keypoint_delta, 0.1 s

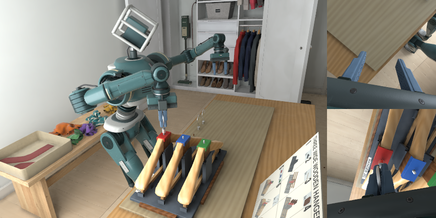R -25 452 899, 0 100 0, 100 0 9, 3. L 332 445 1556, 1 97 -25, -100 0 -4, 58. Base. Camera 678, -2 40 92, 100 6 0

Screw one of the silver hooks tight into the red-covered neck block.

R500507500504501501495501500 B500500500
